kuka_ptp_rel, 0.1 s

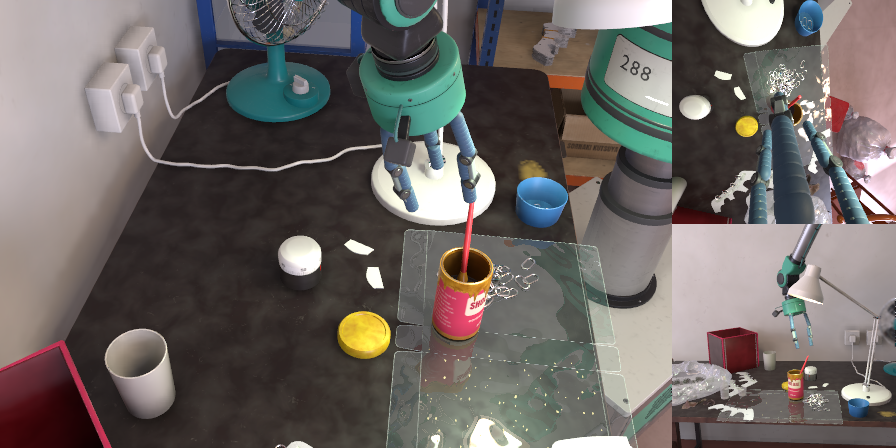R joints -1 26 24 92 3 56 99, 644 25 228, -32 3 -95, -93 17 32, 64. Torso joints 148. Camera 1130 454 756, -44 -58 -68, -79 61 0

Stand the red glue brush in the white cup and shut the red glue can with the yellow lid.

PTP_REL {A1 -0.52, A2 0.87, A3 -0.03, A4 -0.42, A5 -0.08, A6 1.48, A7 0.03}
